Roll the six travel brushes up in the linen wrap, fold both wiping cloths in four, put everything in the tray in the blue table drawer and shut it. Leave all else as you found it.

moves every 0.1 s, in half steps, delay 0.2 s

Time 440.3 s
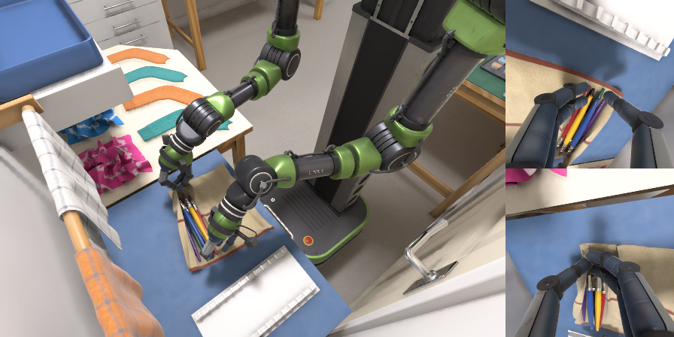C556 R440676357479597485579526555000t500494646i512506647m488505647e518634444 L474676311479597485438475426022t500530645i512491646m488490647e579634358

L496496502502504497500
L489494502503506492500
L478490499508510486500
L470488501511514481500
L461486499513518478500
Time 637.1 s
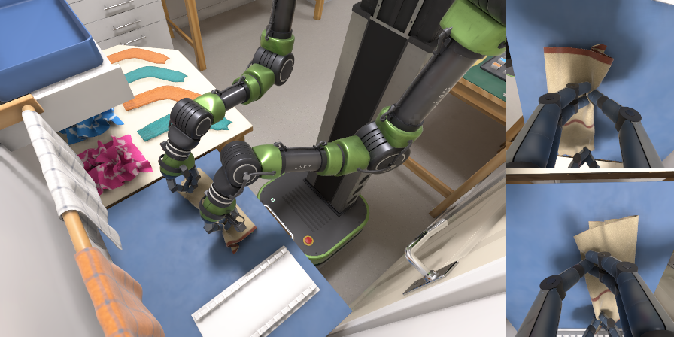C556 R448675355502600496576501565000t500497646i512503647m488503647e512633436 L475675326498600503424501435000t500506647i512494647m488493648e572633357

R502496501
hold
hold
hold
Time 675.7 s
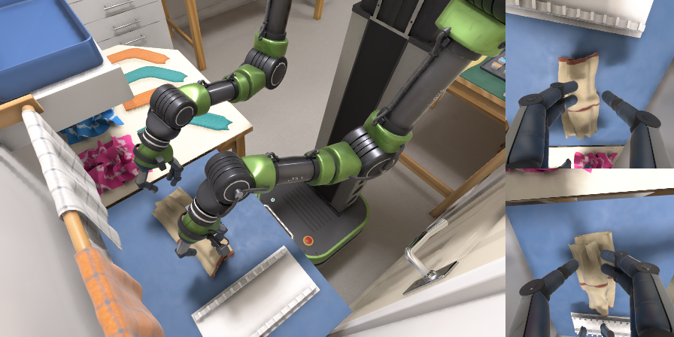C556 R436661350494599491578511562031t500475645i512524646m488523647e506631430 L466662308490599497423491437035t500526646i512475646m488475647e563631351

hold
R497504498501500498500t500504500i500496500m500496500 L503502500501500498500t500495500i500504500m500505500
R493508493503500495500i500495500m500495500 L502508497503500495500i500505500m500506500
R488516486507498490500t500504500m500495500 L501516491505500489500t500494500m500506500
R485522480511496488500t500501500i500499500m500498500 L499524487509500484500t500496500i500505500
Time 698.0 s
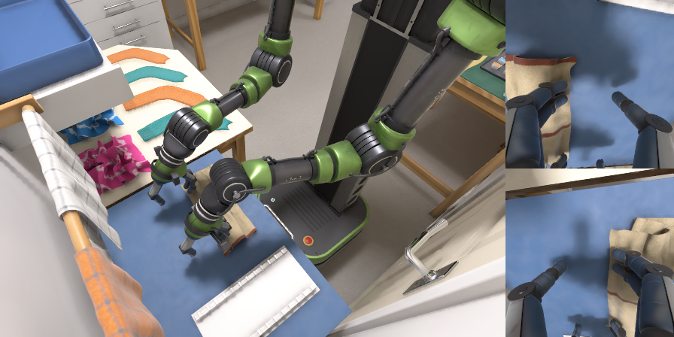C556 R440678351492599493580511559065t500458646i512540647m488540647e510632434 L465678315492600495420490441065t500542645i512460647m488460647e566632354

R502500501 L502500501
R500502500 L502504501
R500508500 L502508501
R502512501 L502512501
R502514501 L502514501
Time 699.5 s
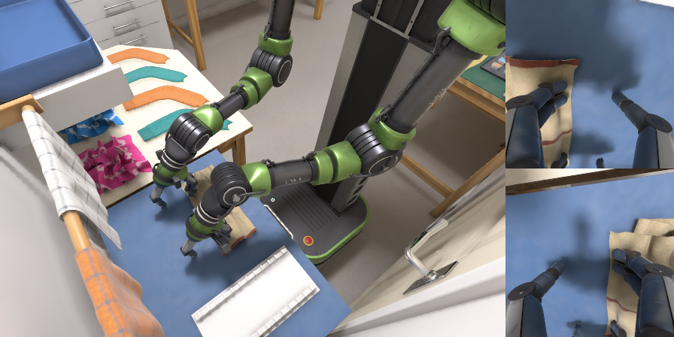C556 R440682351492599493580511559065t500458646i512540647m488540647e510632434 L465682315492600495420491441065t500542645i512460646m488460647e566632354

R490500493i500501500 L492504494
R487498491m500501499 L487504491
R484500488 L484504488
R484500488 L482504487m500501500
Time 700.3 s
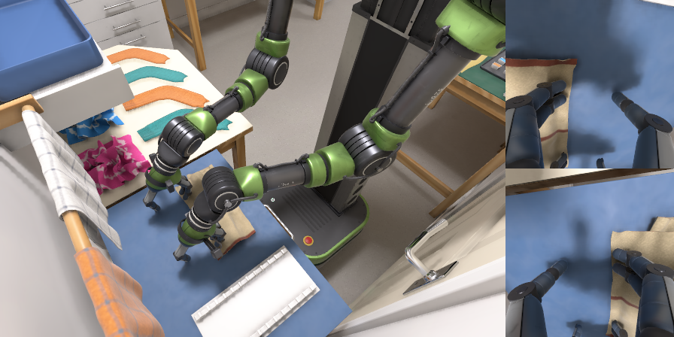C556 R435682347492599493580511559066t500458646i512541647m488541646e507631430 L461682312493600495420491441067t500542645i512458646m488458646e561630352

R482500487m500499500 L482504487m500503500
R482500487 L483504486
R482500487 L483504486m500503500
R485498490 L485504487i500502500
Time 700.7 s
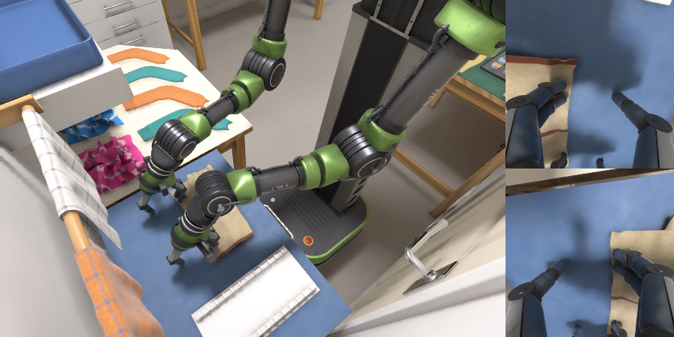C556 R432682345492599493580511559066t500458646i512541647m488541647e504629427 L457682309493600495420491441066t500542645i512459647m488459647e557629350

R487498491 L487504491
R490498493 L492504494
L495504497
Lm500500501
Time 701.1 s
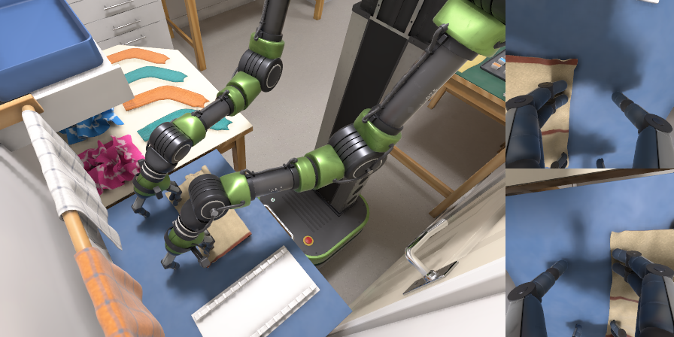C556 R429682343492599493580511559065t500458646i512541647m488541647e502629425 L455682308493600495420491441065t500542645i512459647m488461647e555628349

hold
hold
hold
R502490501t500494500i500506500m500505500 L503496500t500506500i500494500m500493500
R502480501 L503484500i500493500m500492500
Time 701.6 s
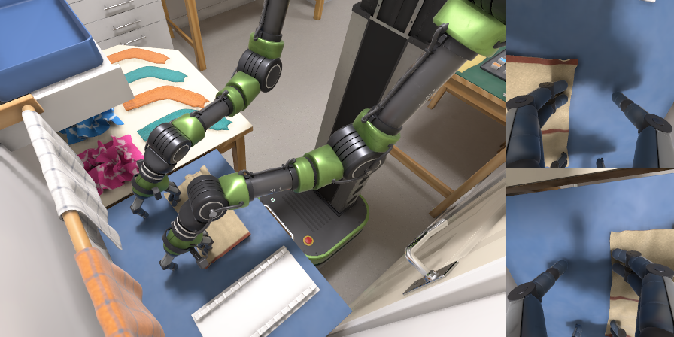C556 R429682343491599493580511559065t500458646i512541647m488541647e502628424 L454682307492600495420491441065t500542645i512460647m488460647e554628349

R503462502i500505500m500505500 L504466501i500493500m500491500
R504450508 L509450501i500497500m500496500
R511452525498502496500 L526450501503498502500m500500499
R519464546496504492500 L546460501508496503500
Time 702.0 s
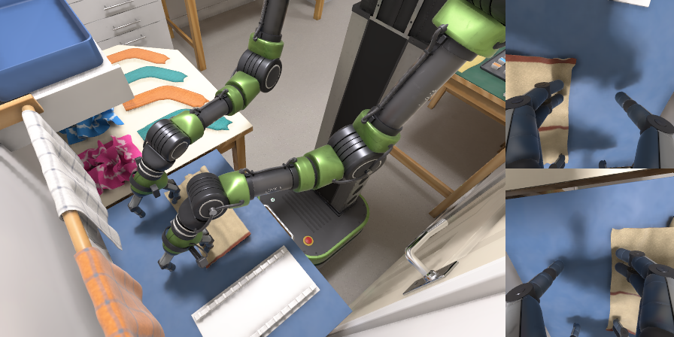C556 R429678343491599493580511559076t500453646i512546647m488545647e502628424 L454679307492600495420491441077t500547646i512454647m488453647e555628349

R524478559494506488500 L560474501513496502500m500501500
R525486565494506488500 L567482503513496502500
R525490565495506487500 L569488503513496502500
R525492565495506487500 L569492503513496502500
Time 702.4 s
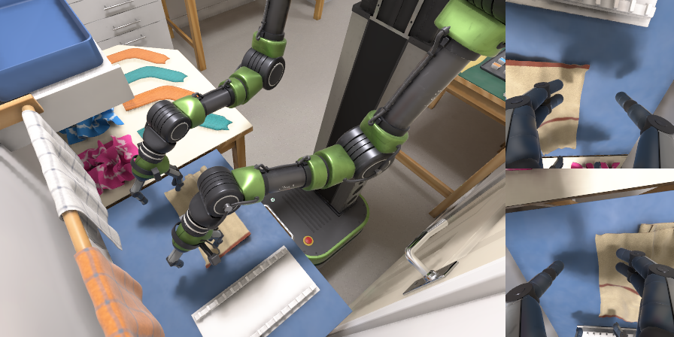C556 R432671350496599490582509557076t500453646i512546647m488546647e505630429 L462672307491600500421492439077t500547646i512454647m488453646e560630350

R527494566495506487500 L569492500514494500500
R527496566494506488500 L569492500514494500500
R526496567494506488500 L568490501513496502500
R525494565492506487500 L569492503513496502500
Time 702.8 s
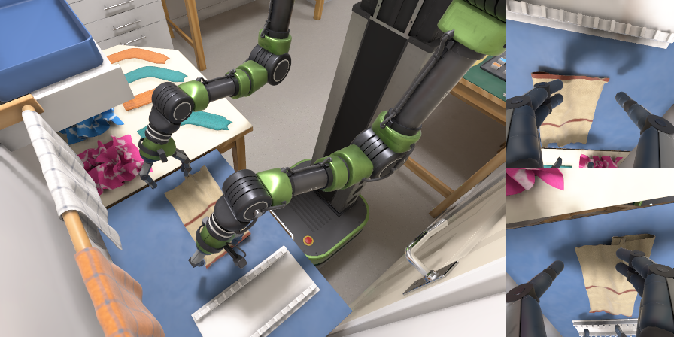C556 R437670362504599487585504553076t500453646i512546647m488546647e510632437 L475670308489599508424497436077t500547646i512454647m488453647e570632352

R525494562494506488500 L565492502513496502500
R523494558494506488500 L560492501513496502500
R520496548497504490500 L548494502510496503500
R514498535497502493500 L536496501507498500500
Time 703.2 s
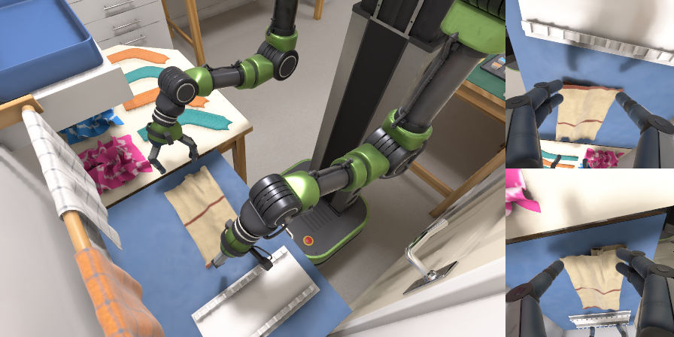C556 R441669374510598482587500550076t500453646i512546647m488546647e516634444 L487669308487598516425501434077t500547646i512454647m488453647e578634355

R509498519
L509498501
hold
hold
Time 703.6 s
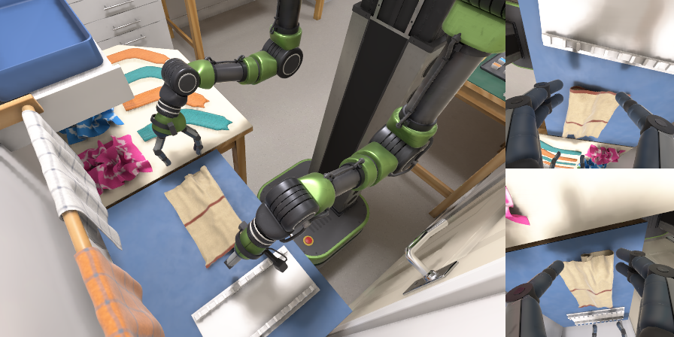C556 R443669379514597480587498548076t500453646i512546647m488546647e519634448 L492668308486597520426503433077t500547646i512454647m488453647e582634357

hold
R501498496t500508500i500492500m500492500 L496498502t500492500i500508500m500508500
R498498489502500501500t500511500i500488500m500488500 L488498504498500499500t500488500i500512500m500512500
R495496479505498503500t500511500i500488500m500488500 L478498507495502497500t500488500i500512500m500512500
R494494471507496505500t500512500i500488500m500488500 L469496510492504497500t500488500i500512500m500512500
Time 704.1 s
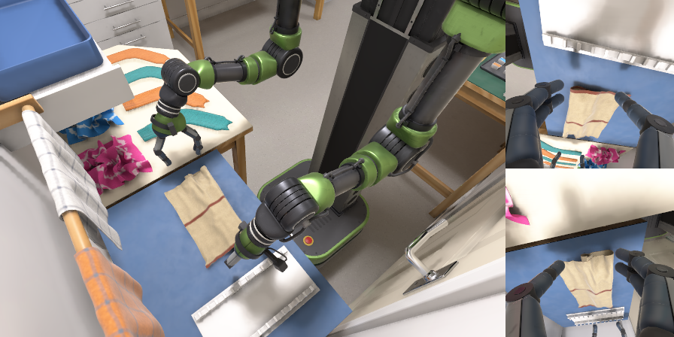C556 R443669379514597480587497549070t500456646i512543647m488543647e519634448 L492668309486597520426503433070t500544646i512457647m488457647e582634357

R493492465507496507500t500512500i500488500m500488500 L463496511492504497500t500488500i500512500m500512500
R493492461507496507500t500513500i500488500m500488500 L459496513492504497500t500488500i500512500m500512500
R492492460507496507500t500503500i500499500m500499500 L459496513492504494500t500495500i500505500m500505500
R492492460507494507500t500505498i500496499m500496499 L459496513492506494500t500495499i500504499m500504499
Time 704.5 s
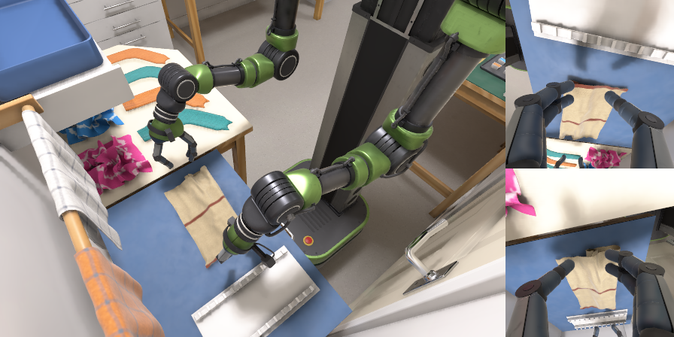C556 R442668374511598484586498550041t500471646i512528647m488528647e516634445 L486668310489598516425502434041t500529646i512471647m488471647e579634355

R492496460507494507500t500504500i500496500m500496500 L459498513491506496500t500497500i500504500m500504500
R493500461508494506500t500505500 L459502513491506496500t500497499i500503499m500503499
R493506461508496506500i500495500m500495500 L462508512491506496500t500494498i500505499m500505499
R495512462508496506500t500503499i500497499m500497499 L463514511491506496500t500499500i500501500m500501500
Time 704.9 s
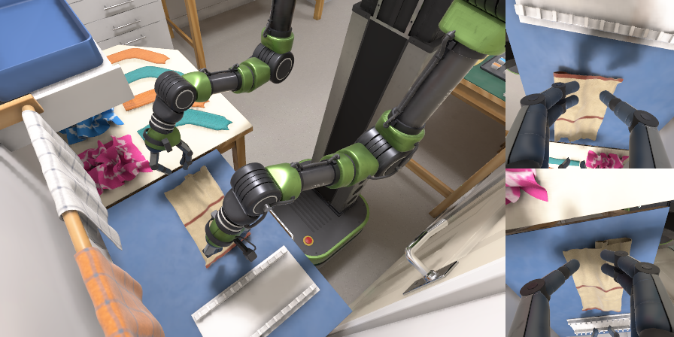C556 R440667366507599489585499553029t500477645i512523647m488523647e512633440 L478668312493599511423502437028t500522645i512478647m488477647e573633353

R496520465507494507500t500501500i500498500m500498500 L467520508492504494500t500496499i500503499m500503499
R496524468507494507500 L468524507492504494500t500501502i500501501m500501501
R496524470507496507500 L470526508492504494500t500498500i500502500m500502500
R498524472507496505500 L473524507491504496500t500502501i500500501m500500501
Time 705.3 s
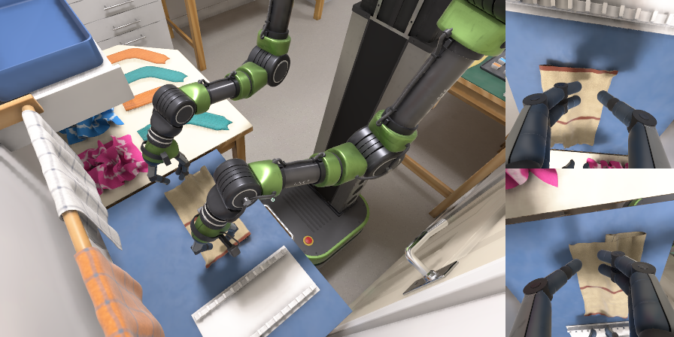C556 R439670359504600495583500556023t500480645i512519646m488519646e509632435 L472671313497600506421501439022t500519644i512480646m488480646e567632352

R499520477505496503500 L478520507492504497500
R499514484502498504500 L487514505
R500506493502498504500 L493506503
hold
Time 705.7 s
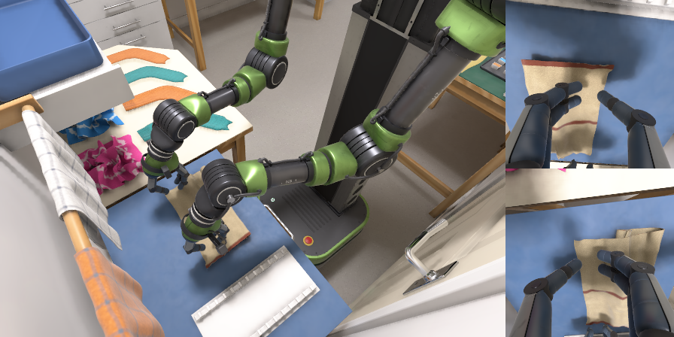C556 R438675354501600499581500558023t500480645i512519647m488519647e507631431 L467676314500600501419501441023t500520645i512481647m488481647e562630352

hold
hold
R502502501 L502502501
R502506501 L502506501
R502514501 L502514501
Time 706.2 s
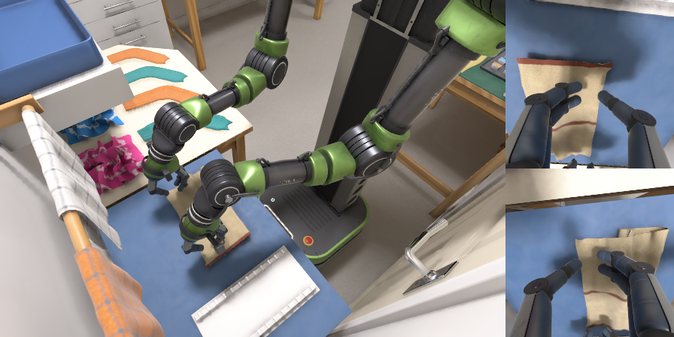C556 R438675354499600500581501558023t500480645i512519647m488519647e507631431 L466676314500600501419500441023t500520645i512481647m488480647e562630352

R502518501 L500518500
R502522501 L500522500
R500522500 L500522500
R500524500 L502522501
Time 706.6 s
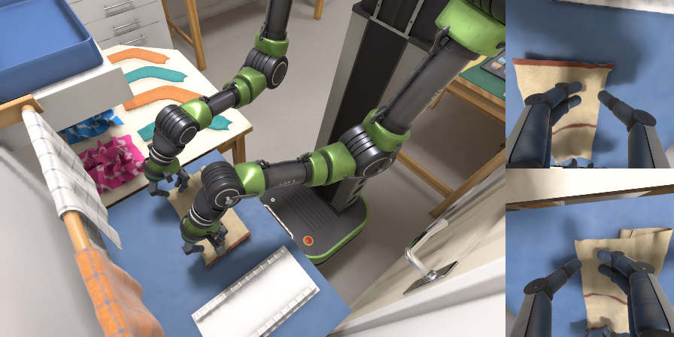C556 R438678354500600500581500558022t500480645i512519647m488519647e507631431 L466679314500600501419500441023t500521645i512481647m488480647e562630352

R500522500 L502520501
R502516501 L502518501
R502512501 L502512501
L502508501
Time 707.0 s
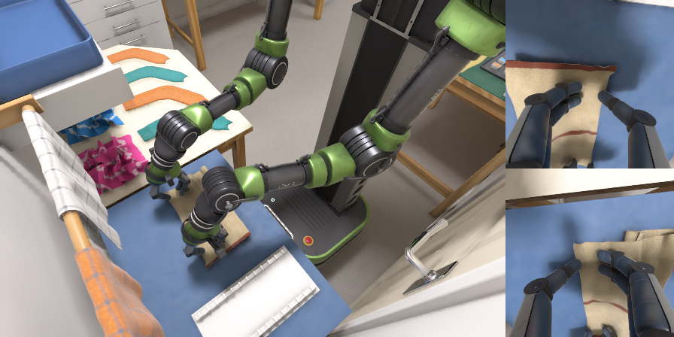C556 R438682354500600500581500558022t500480645i512519647m488519647e507631431 L466682314500600501419501441023t500521645i512481647m488480647e562631352

hold
hold
Rt500504500i500496500m500496500 Lt500497500i500504500m500504500
Rt500505500i500495500m500495500 Lt500496500i500505500m500505500
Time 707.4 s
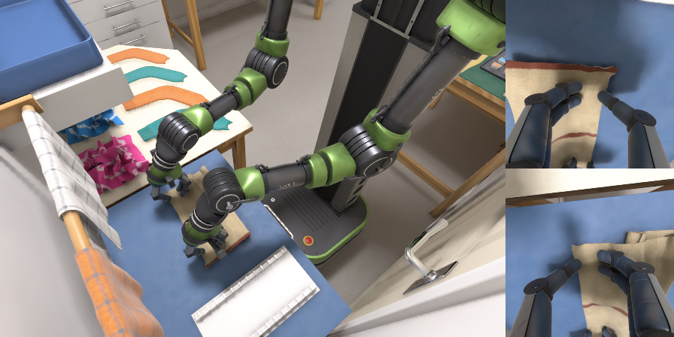C556 R438683354499600500581501558022t500480645i512519647m488519647e507631431 L466683314500600500419500441022t500520645i512481646m488481647e562630352

Rt500505500i500495500m500495500
Rt500505500i500495500m500495500 Lt500496500i500504500m500504500
Rt500505500i500495500m500495500 Lt500496500i500504500m500504500
Rt500505500i500495500m500495500 Lt500497501i500504501m500504501
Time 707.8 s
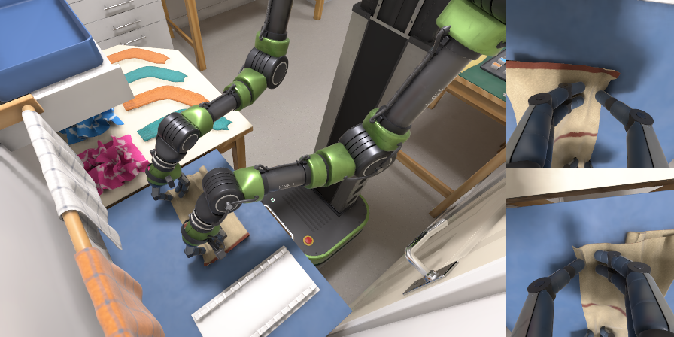C556 R437683354499600500581501558013t500485645i512514647m488514647e507631431 L466683314500600500419500441014t500516645i512486646m488485646e562630352

Rt500505500i500495500m500495500 Lt500497501i500504501m500504501
Rt500505500i500495500m500495500 Lt500497501i500504501m500504501
Rt500504500i500495500m500495500 Lt500496500i500505500m500505500
Rt500505500i500495500m500495500 Lt500495500i500505500m500505500
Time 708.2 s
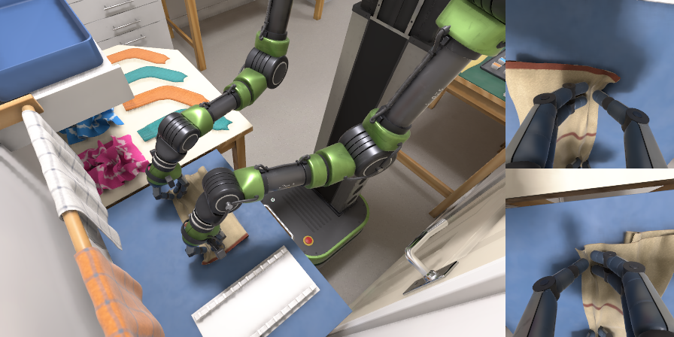C556 R438683354499600499581501558001t500491645i512509647m488509647e507631431 L466683314500600500419500441005t500512645i512490647m488490647e562630352

Rt500505500i500495500m500495500 Lt500495500i500505500m500505500
Rt500501500i500494500m500494500 Lt500495500i500505500m500505500
Rt500504498i500496498m500496498 Lt500501500i500506500m500506500
Rt500510495i500492496m500491496 Lt500494498i500505498m500505498
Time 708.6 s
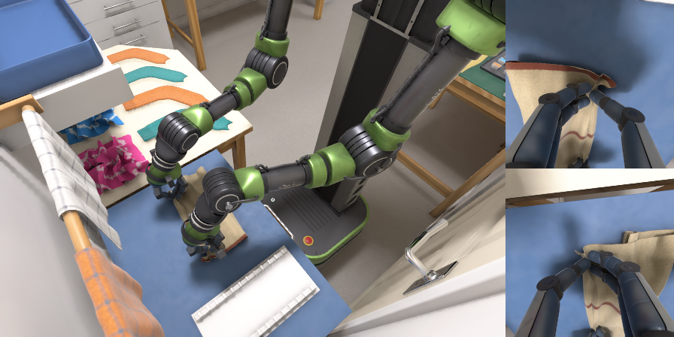C556 R437683354499600499581501558000t500493647i512506648m488506648e507631431 L466683314499600500419500441000t500508646i512494647m488494647e562630352

Rt500516492i500489494m500488494 L504510501t500488495i500509496m500509496
Rt500516492i500488494 Lt500484492i500511494m500511494
Lt500484493
hold
hold
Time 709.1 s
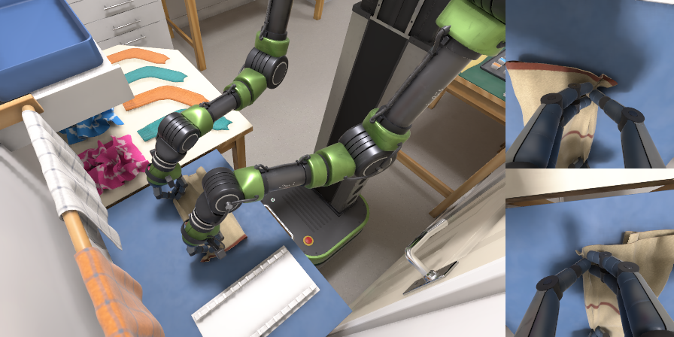C556 R437683353499600499581501558000t500493646i512504647m488505647e507631431 L465683314499600500419500441000t500508646i512496647m488496647e562630352

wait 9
R503494502 L506500502
R503486502 L506492502
R503480502 L506486502
R505476503 L505478503
R505476503 L505476503
R505476503 L505476503
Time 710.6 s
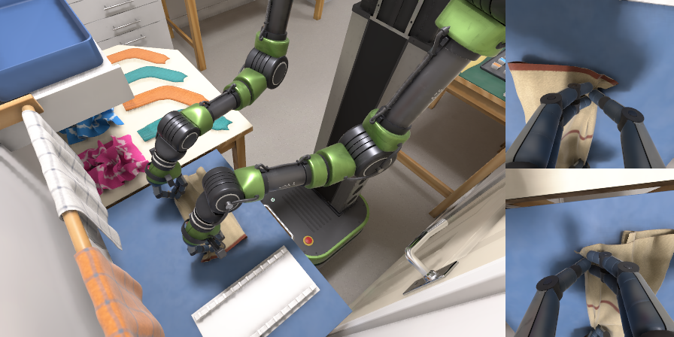C556 R438681354500600500581501558000t500493646i512504647m488505647e507631431 L466682314500600501419500441000t500508646i512496647m488496647e562631352

R503484502 L503484502
L502492501
hold
hold
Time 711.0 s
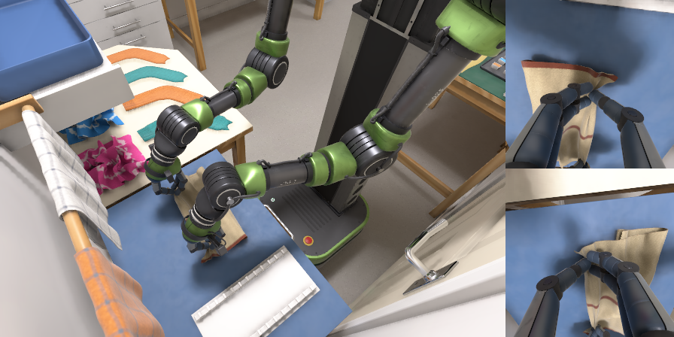C556 R438677354499600500581501558000t500493646i512504647m488505647e507631431 L467678315500600501419500441000t500508646i512496647m488496647e563631352

hold
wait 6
R505492503 L503492502
R508486506 L508486506
R513478509 L513478509
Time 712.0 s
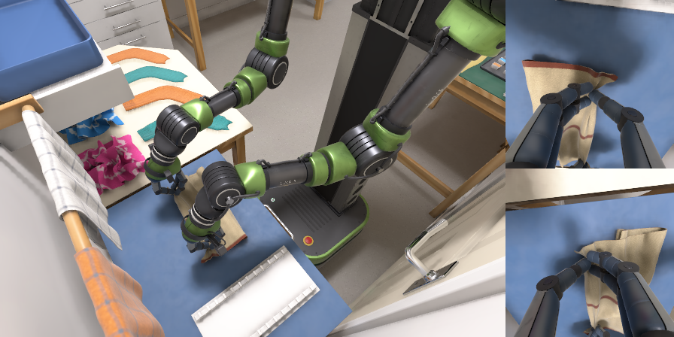C556 R438677354500600500581501558000t500493646i512504647m488505647e507631431 L467678315500600501419500441000t500508646i512496647m488496647e563631352

R516470512 L518472513
R520464514t500515493 L520464514
R521460515 L523462516
R523462516 L524460515
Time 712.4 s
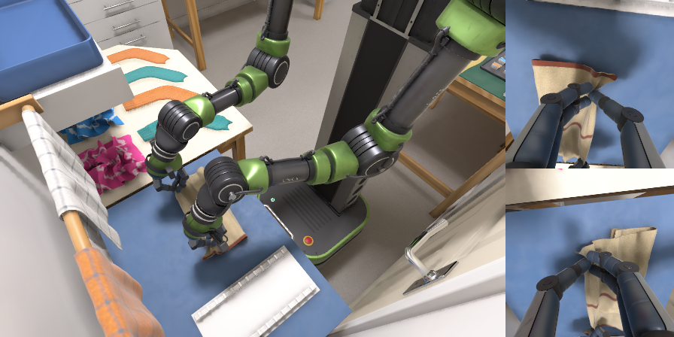C556 R440674355499600500581501558000t500493646i512504647m488505647e508632432 L468675316500600501419500441000t500508646i512496647m488496647e564631353

R524462517 L526462516
R528464520 L526464519
R529466521 L529468521
R533472523 L533470523
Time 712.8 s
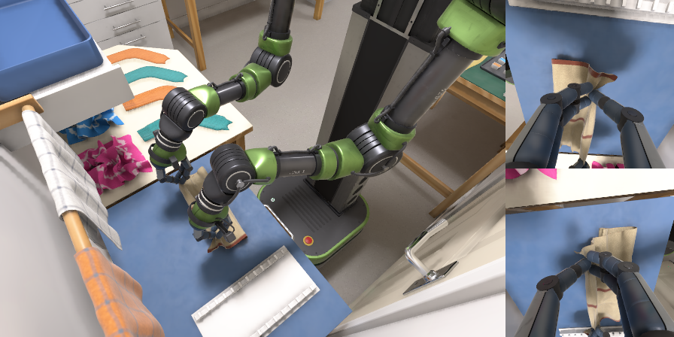C556 R444667358499600499581501558000t500494646i512504647m488505647e510632435 L472668318500600500419500441000t500508646i512496647m488496647e567632354

R534474524 L534474524
R534476524 L536476526
R536478526 L534476524
R536480526 L537478524
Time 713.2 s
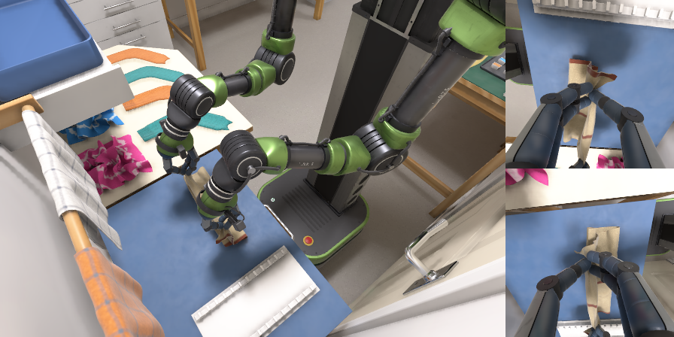C556 R450661363499600499581501558000t500494646i512504647m488505647e514633439 L478662323500600500419500441000t500508646i512496647m488496647e572633356

R537482527 L537480524
R537484527 L537484527
R539488528 L537488527
R539492528 L539494528
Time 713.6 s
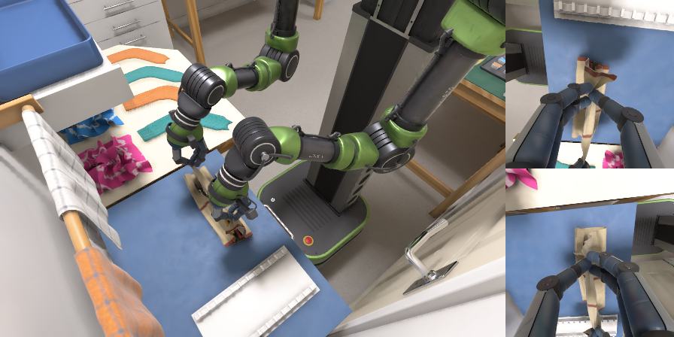C556 R456658367499600499581501558000t500494646i512504647m488505647e518634444 L485658327500600500419500441000t500508646i512496647m488496647e578634358

R539498528 L539498528
R539504528 L541504529
R539510528 L539508528
R539512528 L539510528
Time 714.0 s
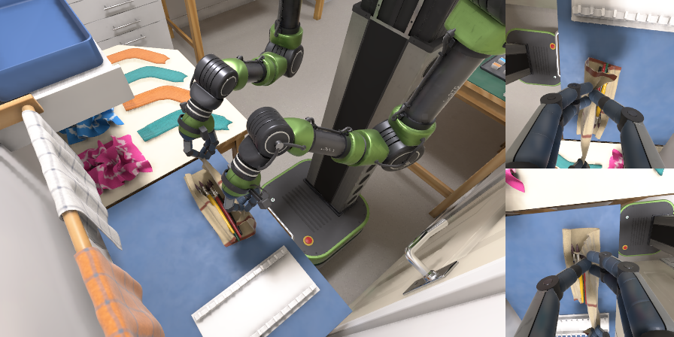C556 R463657372499600499581501558000t500494646i512504647m488505647e522634450 L491657332500600500419500441000t500508646i512496647m488496647e585634360

R537512527 L539512528
R536510526 L537512527
R534510524 L534510524
R528508520 L528508520
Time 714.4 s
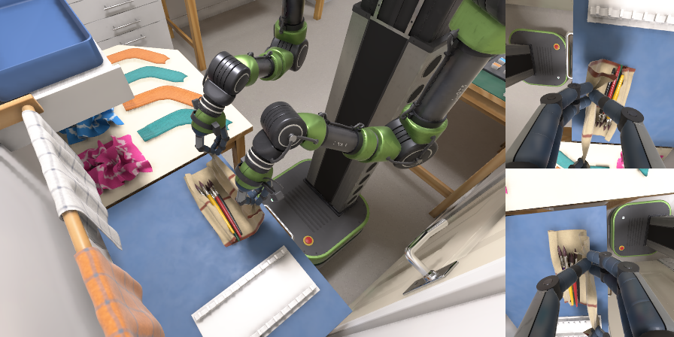C556 R469658376499600500581501558000t500494646i512504647m488505647e526634456 L497659337500600500419500441000t500508646i512496647m488496647e591634361

R520506514 L520506514
R511504508 L511502508
hold
hold
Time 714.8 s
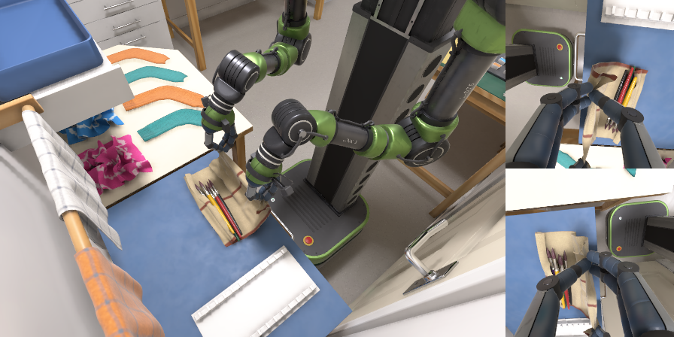C556 R474660380499600500581501558000t500494646i512504647m488505647e529633461 L502660340500600500419500441000t500508646i512496647m488496647e597634362

hold
hold
hold
hold
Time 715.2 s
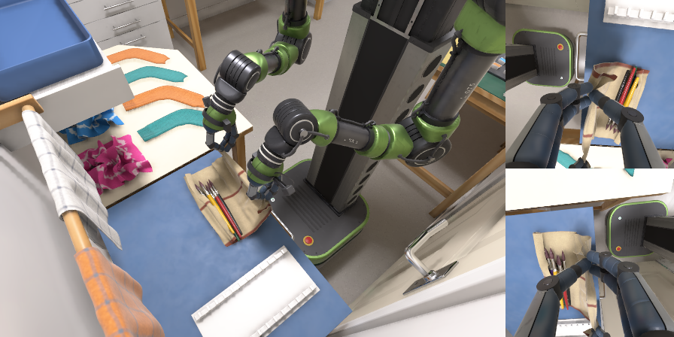C556 R475660380499600500581501558000t500494646i512504647m488505647e529633462 L503661341500600501419500441000t500508646i512496647m488496647e598634362

hold
hold
hold
hold
hold
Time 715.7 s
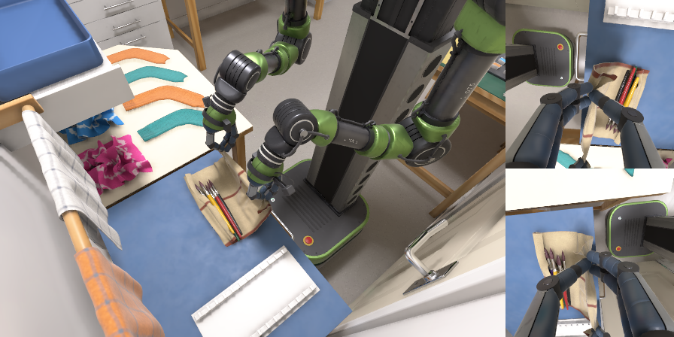C556 R475660380500600500581501558000t500494646i512504647m488505647e529633462 L503661341500600501419500441000t500508646i512496647m488496647e598634362

hold
hold
hold
L503500500
hold
hold
hold
hold
R502498501
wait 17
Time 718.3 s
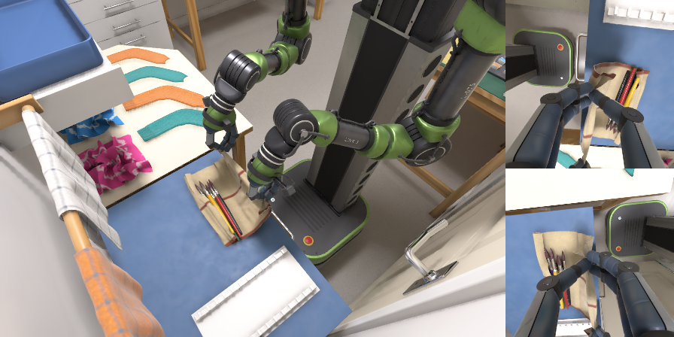C556 R475660380500600500581501558000t500494646i512504647m488505647e529633462 L503661341500600501419500441000t500508646i512496647m488496647e598634362

hold
hold
hold
hold
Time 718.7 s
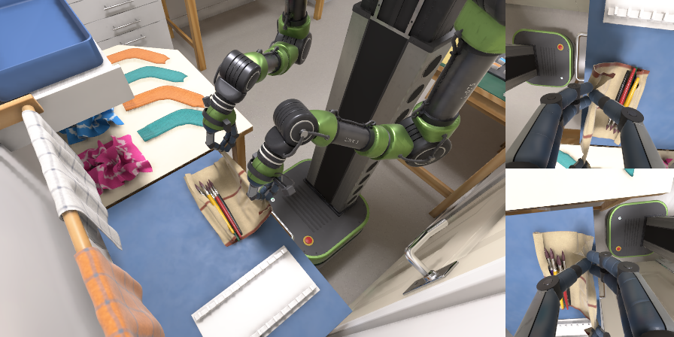C556 R475660380500600500581501558000t500494646i512504647m488505647e529633462 L503661341500600501419500441000t500508646i512496647m488496647e598634362

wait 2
R505502503502500497500 L505502503501500498500
R510506507503500495500 L510506507503500495500
R516512512506500492500 L515512510504500491500
R521518515508500489500 L520518514506500487500
R524522517510500485500 L524522517510500485500
R526524519512500484500 L526524519512500484500
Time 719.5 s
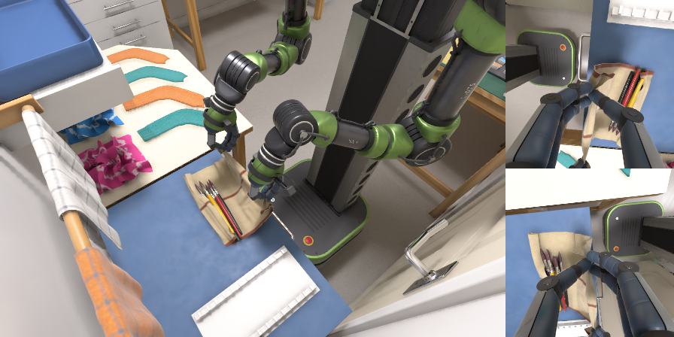C556 R476661381502600502581497558000t500494646i512504647m488505647e529633462 L504662342503600502419504441000t500508646i512496647m488496647e598634362

R527526517510500485500 L526526519510500485500
R524526517509500487500 L526526519509500487500
R524530517507500490500 L526528519507500490500
R523532516505500493500 L524530517505500493500
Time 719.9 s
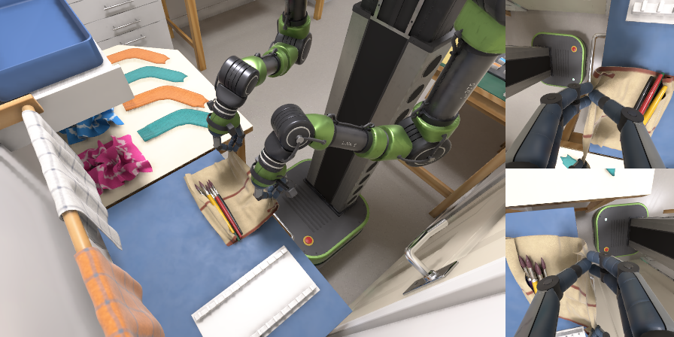C556 R480666384511599508580486558000t500494646i512504647m488505647e529633462 L509666345512599509420515442000t500508646i512496647m488496647e598634362

R523534516502500497500 L521532515502500497500
R521534515 L520534514
R520532514 L520534514
R518530513 L518532513
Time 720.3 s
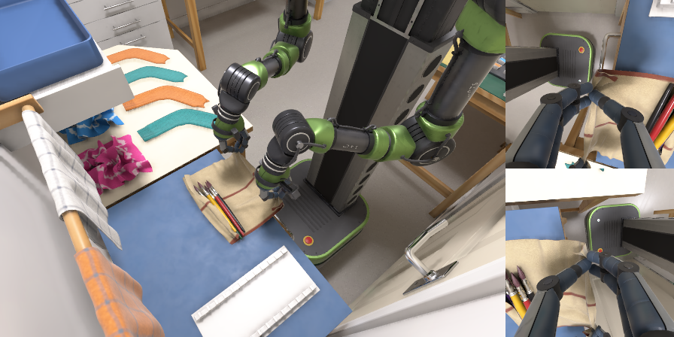C556 R485672387516598512580480557000t500494646i512504647m488505647e530633464 L513672348517598512421521443000t500508646i512496647m488496647e601633362

R513524509 L515524510
R510518507 L513518506
R507510505
hold
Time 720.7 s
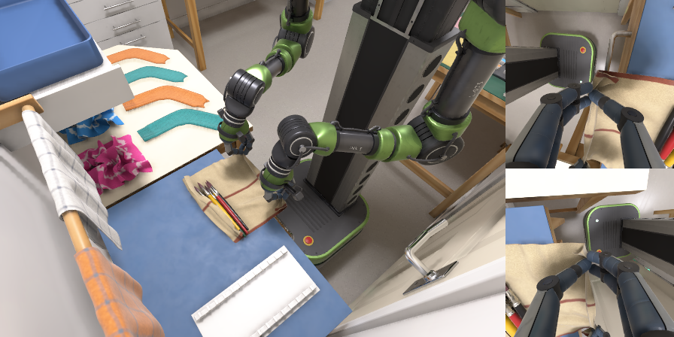C556 R488678390516598512579480557000t500494646i512504647m488505647e532632469 L516678350517598512421521443000t500508646i512496647m488496647e606632362

R502500501
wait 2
Lt500486493i500511495m500511495
Rt500508495i500494496m500494496 Lt500491495i500505496m500505496
Rt500495499i500506499m500506499 Lt500504498i500493499m500493499
Rt500485500i500514500m500515500 Lt500513500i500485500m500484500
Rt500483501i500517501m500516500 Lt500516501i500483501m500483501
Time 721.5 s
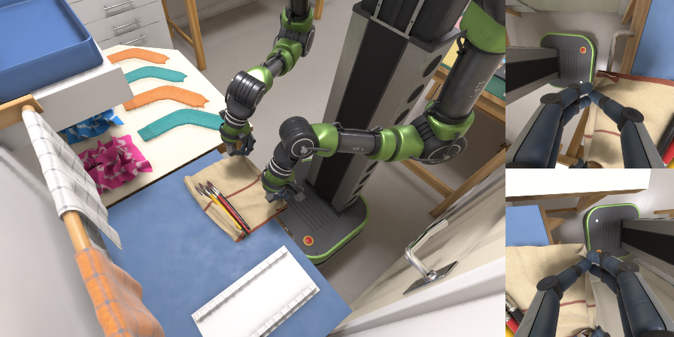C556 R488679390516598512579480557000t500494645i512504647m488505647e532632469 L517679350517598512421521443000t500508646i512496647m488496647e606632362

Ri500513501 Lt500512501i500488501
Rt500495500 Lt500505500m500494500
Rm500502500
hold
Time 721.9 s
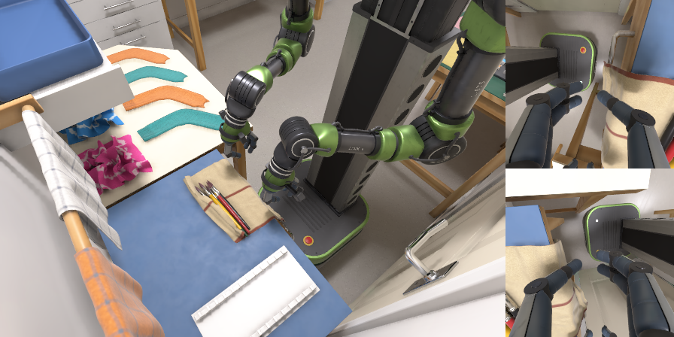C556 R488679390516598512579480557024t500479646i512519647m488519647e532632469 L517679350517598512421521443024t500521646i512480647m488480647e606632362

hold
hold
hold
hold
